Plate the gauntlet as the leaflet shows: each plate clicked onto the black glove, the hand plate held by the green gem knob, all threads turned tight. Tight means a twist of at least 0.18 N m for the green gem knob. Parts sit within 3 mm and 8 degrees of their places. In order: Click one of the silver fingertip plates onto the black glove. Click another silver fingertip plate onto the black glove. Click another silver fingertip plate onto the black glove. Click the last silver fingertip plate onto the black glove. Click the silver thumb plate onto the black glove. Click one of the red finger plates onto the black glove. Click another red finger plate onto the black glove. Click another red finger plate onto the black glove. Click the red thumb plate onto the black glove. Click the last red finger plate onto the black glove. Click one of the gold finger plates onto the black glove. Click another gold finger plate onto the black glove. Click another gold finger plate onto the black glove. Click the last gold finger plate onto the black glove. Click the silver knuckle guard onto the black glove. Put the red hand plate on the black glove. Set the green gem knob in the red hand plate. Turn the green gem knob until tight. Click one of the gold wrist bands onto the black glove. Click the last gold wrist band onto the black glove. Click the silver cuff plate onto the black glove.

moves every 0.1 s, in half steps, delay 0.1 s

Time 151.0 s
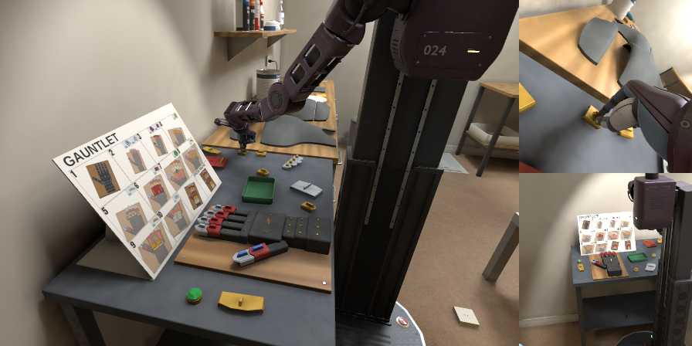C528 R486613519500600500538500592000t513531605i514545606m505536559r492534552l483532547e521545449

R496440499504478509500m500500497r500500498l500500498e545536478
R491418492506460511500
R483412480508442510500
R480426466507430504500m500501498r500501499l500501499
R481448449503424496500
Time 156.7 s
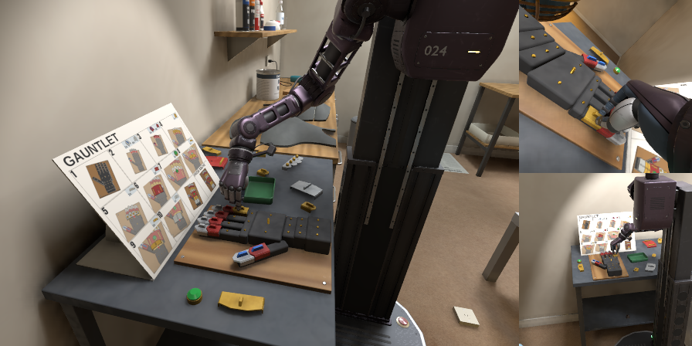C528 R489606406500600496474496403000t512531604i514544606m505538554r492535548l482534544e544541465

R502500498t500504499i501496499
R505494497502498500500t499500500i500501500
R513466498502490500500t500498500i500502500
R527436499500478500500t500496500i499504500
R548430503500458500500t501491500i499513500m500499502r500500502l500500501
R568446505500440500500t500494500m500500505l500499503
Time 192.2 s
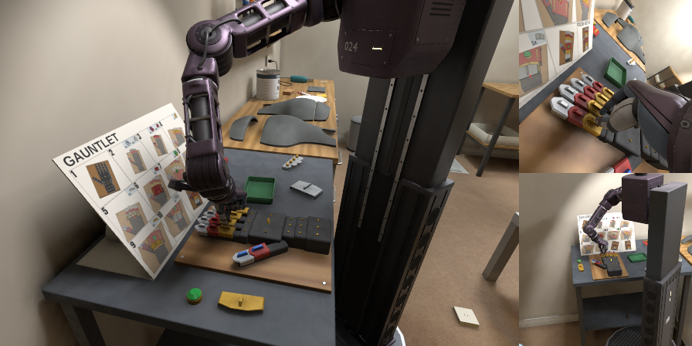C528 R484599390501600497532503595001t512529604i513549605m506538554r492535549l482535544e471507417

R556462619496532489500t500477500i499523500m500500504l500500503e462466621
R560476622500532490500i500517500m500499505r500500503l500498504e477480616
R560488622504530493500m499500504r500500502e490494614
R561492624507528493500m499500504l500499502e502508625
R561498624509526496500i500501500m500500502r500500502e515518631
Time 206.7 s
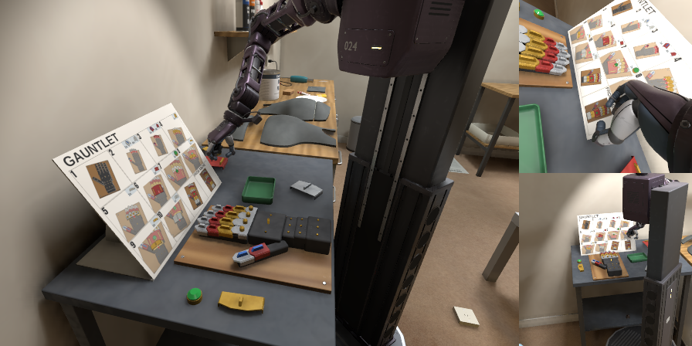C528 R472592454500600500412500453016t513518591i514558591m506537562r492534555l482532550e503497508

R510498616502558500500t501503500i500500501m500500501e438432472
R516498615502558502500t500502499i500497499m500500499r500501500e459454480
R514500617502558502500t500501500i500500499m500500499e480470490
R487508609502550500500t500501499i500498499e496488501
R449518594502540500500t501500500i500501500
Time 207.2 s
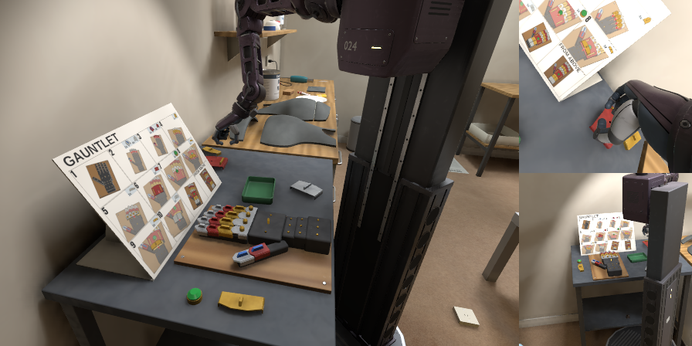C528 R474592479500600500400500494011t514522590i515555591m506536562r492534555l482532550e495486503

R409528568502524500500i500501501m500500501
R392536542
R390548529
R408558521
R443562509
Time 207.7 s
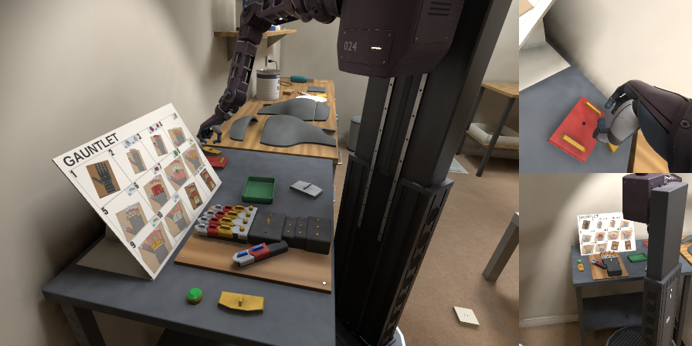C528 R451602496501600500401501513011t515522590i515556592m506536563r492534555l482532550e504501507

R472556499
R491540494
R499520496
hold
hold
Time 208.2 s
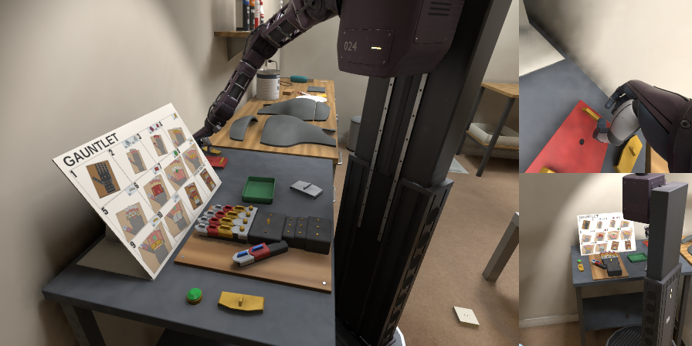C528 R446611497500600500401500512011t515522590i515556592m506536563r492534555l482532550e506512504

hold
hold
hold
R501518496t500505500i501495500
R501532496
R501532496i500495500
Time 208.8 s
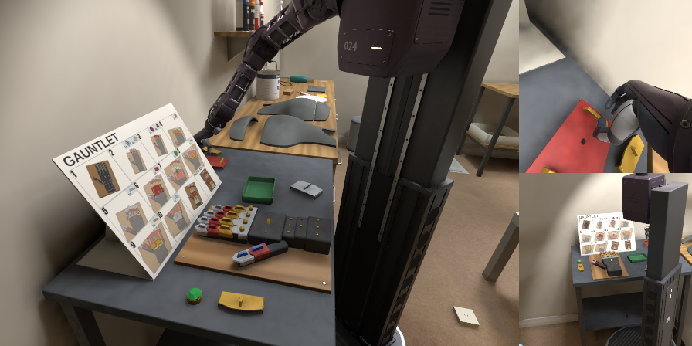C528 R446615496500600500401500512006t515526590i515553592m506536563r492534555l482532550e506516503

R500518498500500500500i500495500
R500508498i500495500
R500502498t500497500i501495500
Ri501495500
Ri501496500
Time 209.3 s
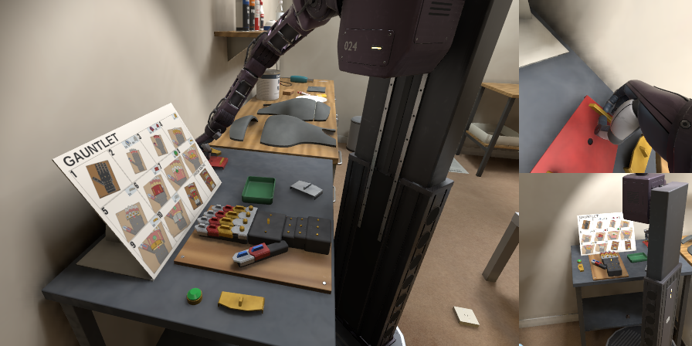C528 R446617496500600500401500512003t515526590i516546591m506536563r492534555l482532550e507519502

Rt500504499i500498499m500500499
Rt500508497i500496497m500500497r500500498l500501498
Rt501511496i501494496l501500498
Rm500500497r500500498l501500498
Rt501509496i502493496m500500497r500500498l501500498
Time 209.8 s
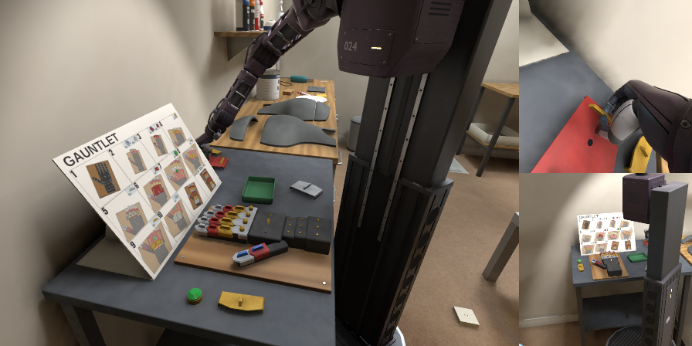C528 R446617496500600500401500512000t515528590i516543591m506537560r492534553l483533548e507519502

R500498498r500500498
R500494498t501509496i502492495m500500497r500500498l500500498
R500486498r500500498l500500498
R500474498
R505462497m500500498r500500498l500501498
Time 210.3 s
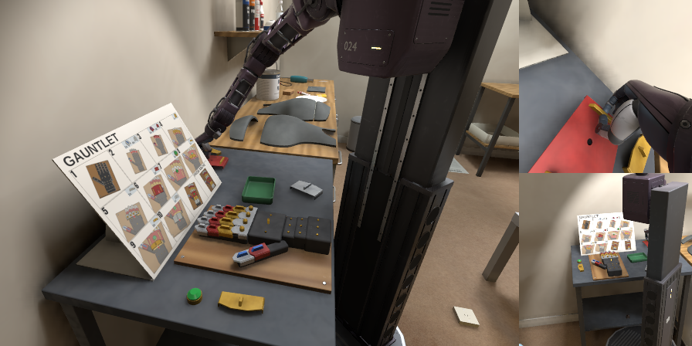C528 R446615496500600500401500512000t515528590i516543591m506537556r492534550l483533545e507516503

R511454494
R529442489m500500498r500500498
R554426482500502500500
R583428469
R606446458m500501499r500501499l500501499
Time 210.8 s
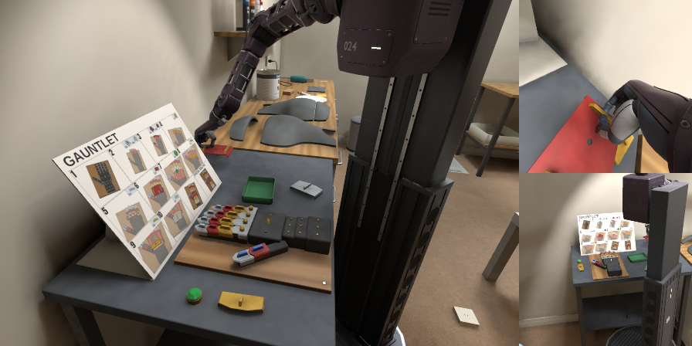C528 R453602494500600500401500513000t515529590i516543591m506537554r492534548l482534544e505503508

R616464451498498498500e449436480
R617468452
R591468440502496500500
R549466416505492505500r499501499
R498468398507486507500e522528514
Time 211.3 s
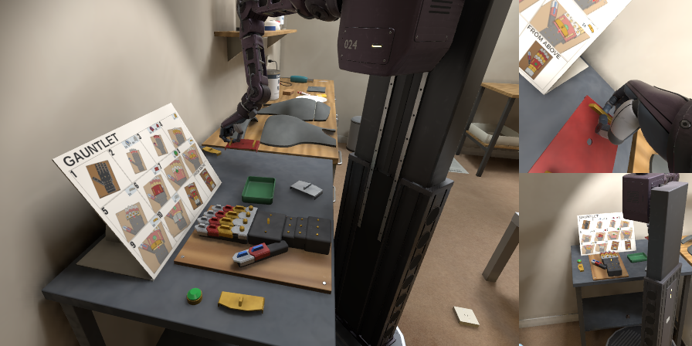C528 R478593482499600501401499511000t515529590i516543591m506538553r492535548l482535543e496487504

R459472388507482507500e534548515
R447480388505478507500e540570514
R456482379503472507500
R483488378501464504500
R508494377498456502500
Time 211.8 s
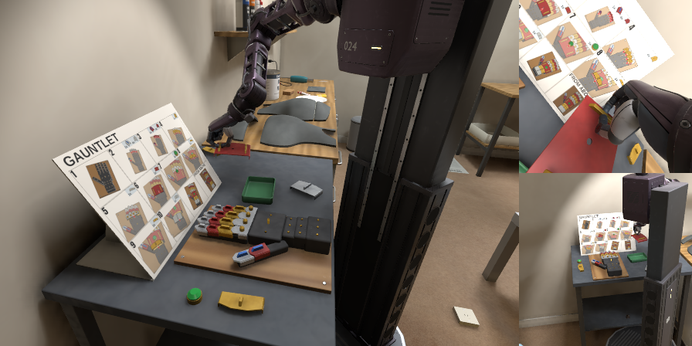C528 R469587452492600505401493490000t515528590i516543591m506538553r491536547l482535543e506506507

R525500381496452501500
R537502383494450499500
R547506387494448497500
R554508392495448493500
R558510393495446493500
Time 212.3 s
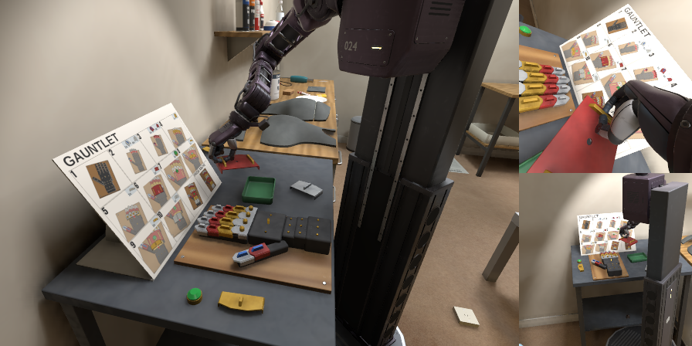C528 R476587426493600499411493454000t515528590i516543591m506538553r491536547l482535543e509520502

R559510397496446491500
R560512400496444491500e475538452
R560512400498442489500
R560514400498442489500
R560516400498444487500
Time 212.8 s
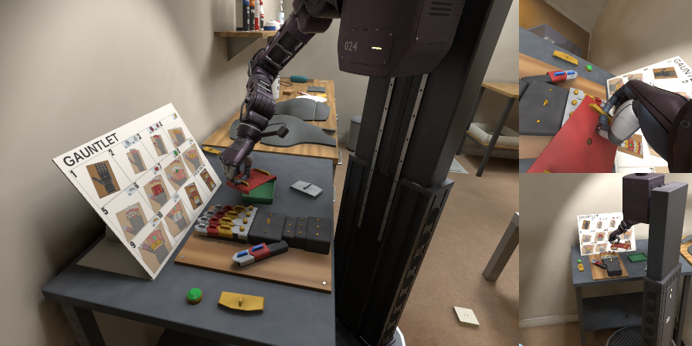C528 R492589399502600495445497417000t515528590i516543591m506538553r491536547l482535543e503534487

R560528404500448490500
R556544413502452490500
R545556435502464492500
R528556463501480496500
R513544484500492498500
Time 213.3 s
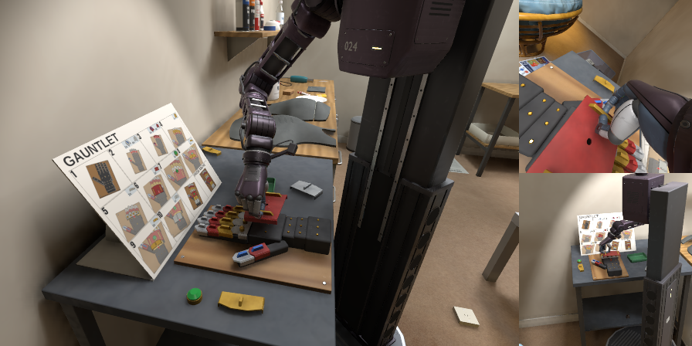C528 R503598381510599497475500403000t515528590i516543591m506538553r491536547l482535543e499542472

R507528495
R504512499
R502504498500500500500
hold
hold
hold
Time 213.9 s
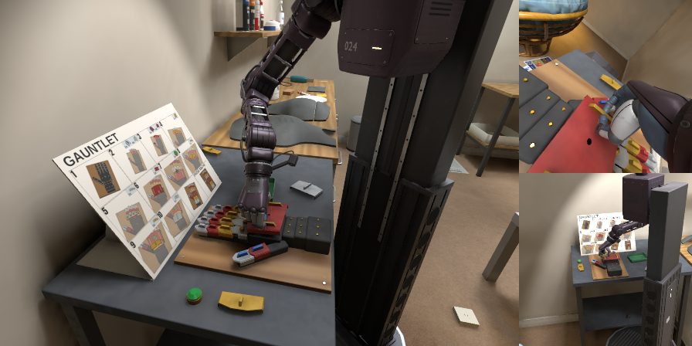C528 R504603380510599498478500403000t515528590i516543591m506538553r491536547l482535543e500544468

hold
R502502500500498500500
R506504499500494500500
R506506499500494500500
R504508499
R500508498
R500506500
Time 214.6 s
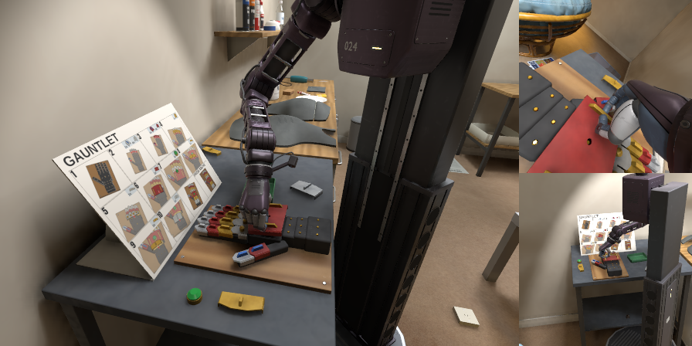C528 R505605380510599498480500402000t515528590i516543591m506538553r491536547l482535543e500544468

R498506500
R500510500501500504500
R502512498502500509500
R505512497503500515500
R503512496503500515500
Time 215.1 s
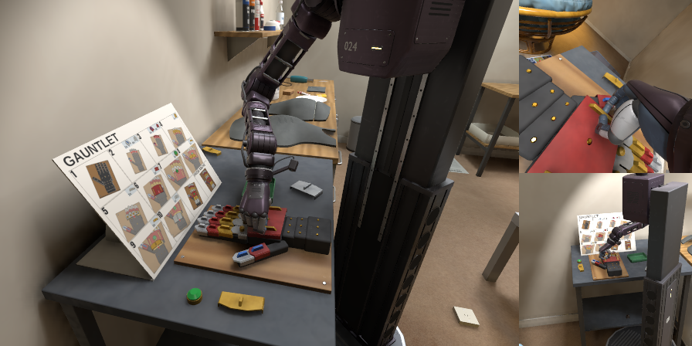C528 R505607380505600499481500402000t515528590i516543591m506538553r491536547l482535543e502545468

R502512498502500511500
R502512500
R502512498502500502500
R502514500
R500500500
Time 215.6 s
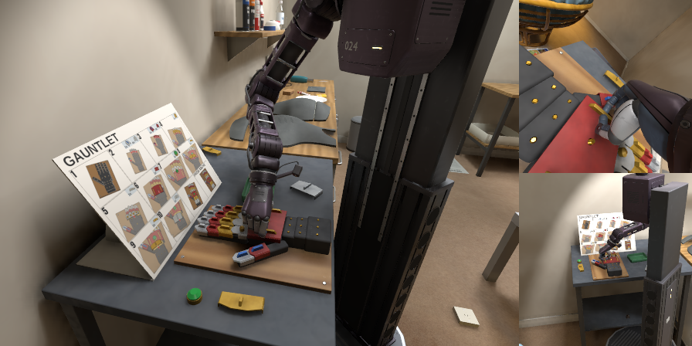C528 R505608380500600499481499402000t515528589i516543590m506538553r491536547l482535543e503547467

hold
hold
hold
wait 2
Rt500505499i501496498
R502500498t500500499i500499500
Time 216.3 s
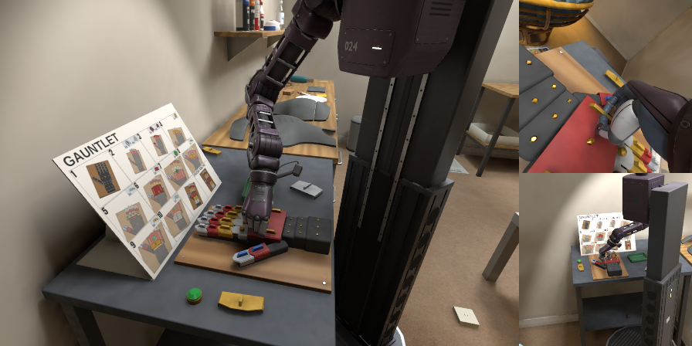C528 R505608380500600500481500402000t515528590i516543591m506538553r491536547l482535543e503547467

Rt500498500i500502500
Rt500495500i499504500
Ri499505500
Rt500498500
Rt500501500
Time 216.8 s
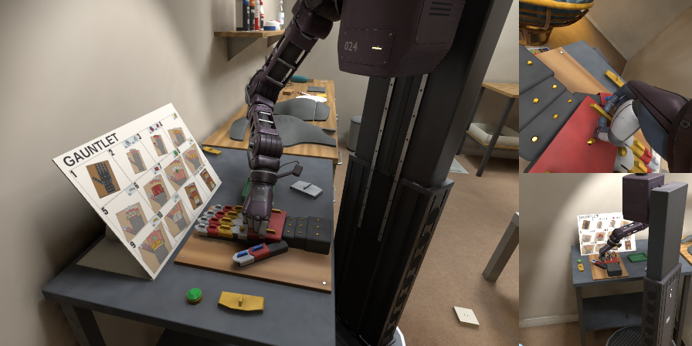C528 R505608380500600500481500402006t515524590i516547591m506538553r491536547l482535543e503547467

hold
R500482498i500501500
R500450498
R500426500t500501500i500503500m500499503r500499502l500499502
R500420500m500500505r500498505l500499504
R500440498i500503501m500500505r500500504
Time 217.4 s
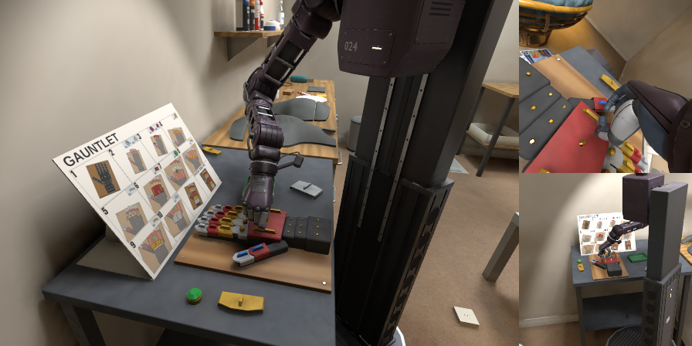C528 R505598380500600500481500402005t515526590i515550591m506537554r491535548l482534544e501544469

R500468498m499500505r500500502
Rm499500504r500500502l501498503
Rm500499504l501499503
R502500498t500500501m500500502r500500502
Rm500500501
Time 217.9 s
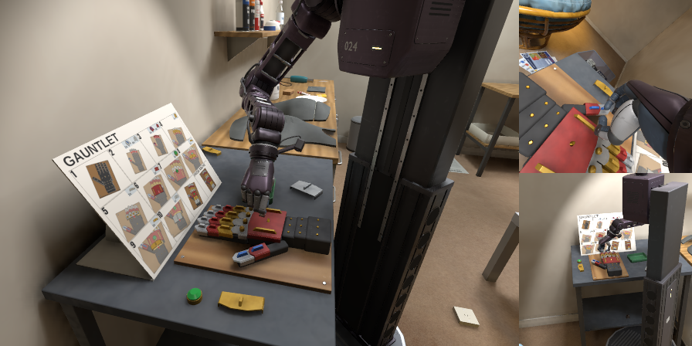C528 R505592380500600500481500402006t515526590i515552592m505536562r491534553l482533549e499543469

Rt500497504i498504505r500500501
Rt500488511i497515512
Rt499476514i497528513r500500501
Rt499471509i499527506l500500501
Rt499476502i501520499r500500501
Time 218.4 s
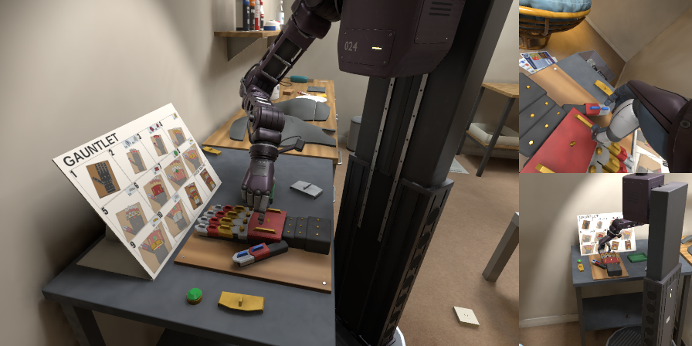C528 R505592380500600500481500402043t514503605i512581606m505537562r491534554l482533549e499543469

Rt499486498
hold
hold
R477500473500502500500t499508501i499495501
R451500448500506500500t500516501i500488501
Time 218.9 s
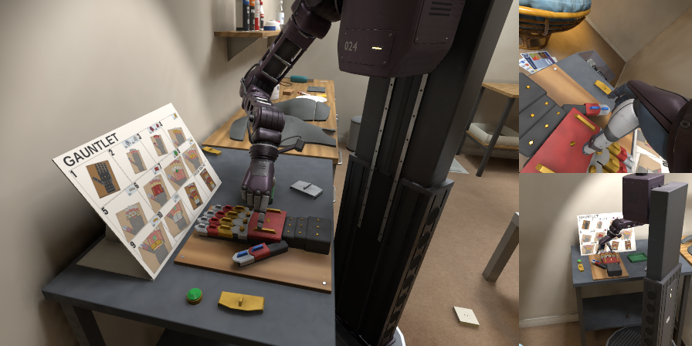C528 R504592379500600500480500402058t513492604i513588604m505537562r491534555l482533550e499543468

R429498423500510500500t500515501i500488501
R423500416500510500500t500512500i500487500
R419502413500510500500t500503500i500496500
R419506413500512500500t500509500i500490500m500500499r500500499l500500499
R423518416500512502500t500502500i500498500m500500501r500499500l501500500e481492411
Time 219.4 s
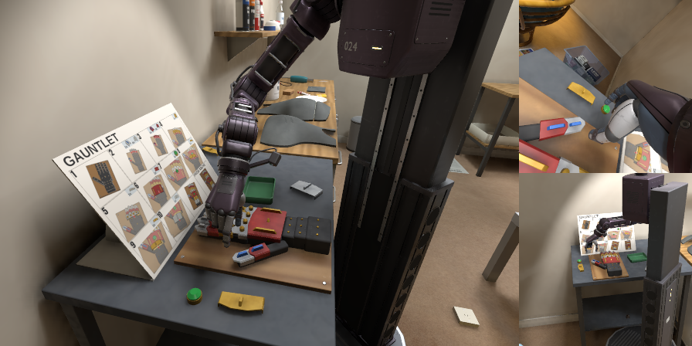C528 R487593361501600500473501404034t513508605i513572605m505537562r491534555l482533550e494544453

R426536420500510502500t500508500i500493500m500500499r500500499l500500499
R441558436500508502500t500499500i500501500m500500501r500500501l500500501
R458572453498506502500i500501500
R478570475i500502500
R490556490500502502500
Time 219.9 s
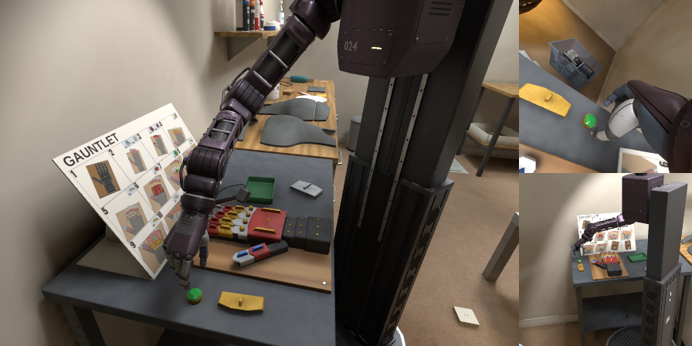C528 R472605345501600500466500406029t513511605i513569605m505537563r491534555l482533550e492543432

R498534498
R502518498
Rl500500499
hold
hold
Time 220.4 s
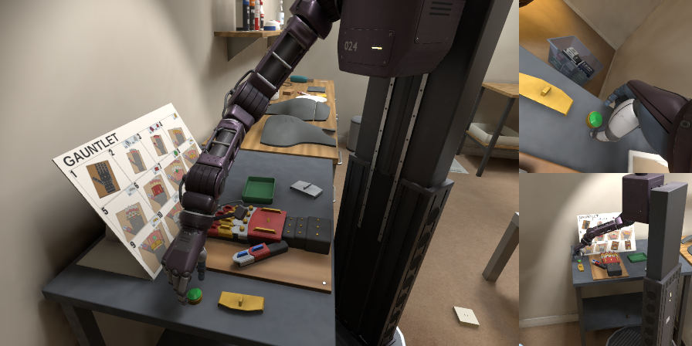C528 R471611345500600500466500406030t513510605i513569605m505537563r491534556l482533550e495544427

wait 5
R502498500
hold
hold
hold
R502516498t500505500i500495500
R502530500
R502532500t500505500i500495500
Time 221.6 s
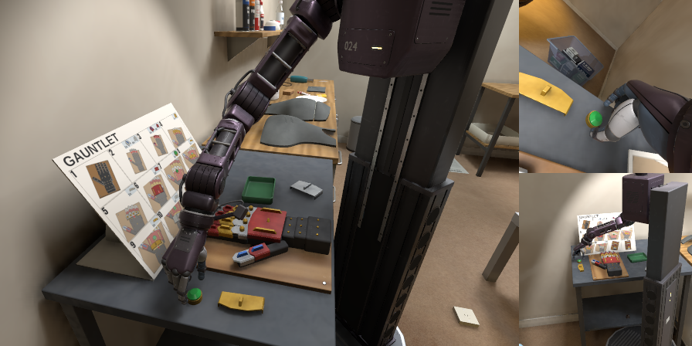C528 R471613345500600500466500406026t513513605i513566605m505537563r491534556l482533550e495545426

R500520500t500505500i500495500
R502508498i500495500
Rt500504500i500495500
Rt500505500i500495500
Rt500505500i500495500
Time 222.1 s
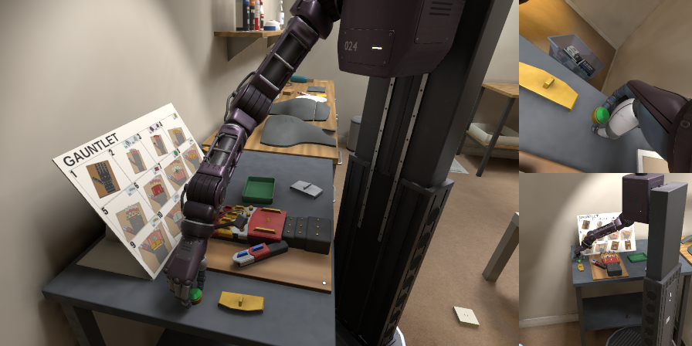C528 R471617345500600500466500406016t513519605i513559605m505537563r491534556l482533550e496545425

Rt500503500i500497500
Rt500504499i501495499m500500499
Rt500509497i501491497m500500497r500500498l501501498
R500498500t500512496i501488496
R502494500t501512497m500500497r500500497
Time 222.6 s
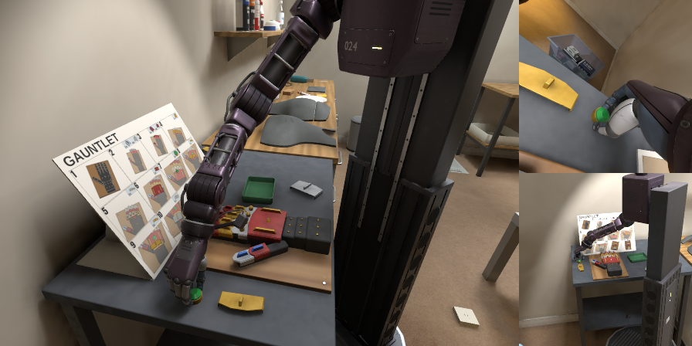C528 R471617345500600500466500406013t513521604i513557605m505537560r492534554l482533548e496545425

R502486498t501513497m500500497l500500498
R502476498i502489497r500500498
R502464500m500500497r500500498l500500498
R504452501500496502500
R513436505500484500500t501512497m500500497r500500498l500501498
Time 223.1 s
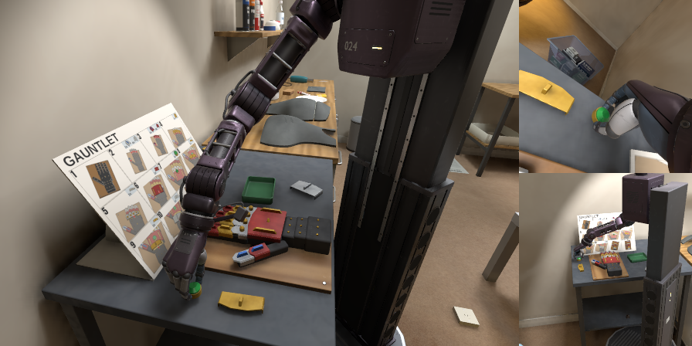C528 R471610345500600500466500406013t513521604i513557605m505537556r492534551l482534546e494544428

R524414511500466500500
R537412519500450500500m500500498r500500498l500501498
R546432523500436500500
R554460527500428498500
R554480527502424498500m500501499r500501499
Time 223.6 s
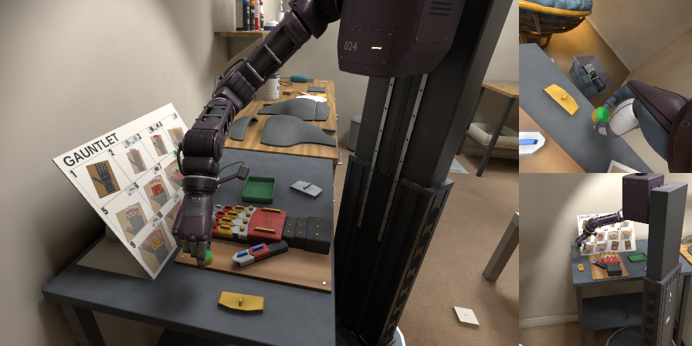C528 R478594349499600500501500400013t513521604i513557605m505537554r492534549l482535544e486538436

R554492527502424498500
R554498527500424498500
R554500527500424498500
R551502528500424498500r500501499
R548500528500424500500
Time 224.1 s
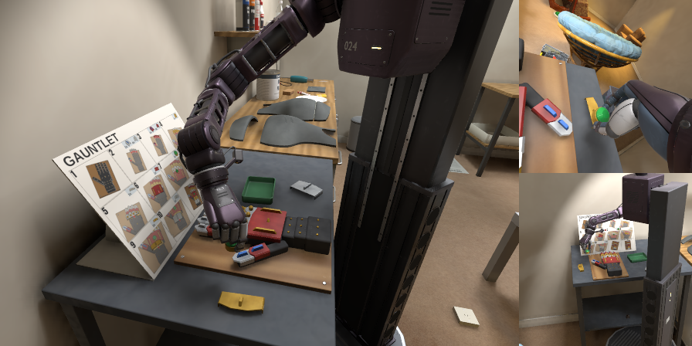C528 R492592357499600500565500424013t513521604i513557605m505538553r492535548l482535543e481532436

R545500529500424500500
R543500529500424500500
R539500530502424498500e494486466
R535500531502424498500e486472458
R531500530502424500500e481458453
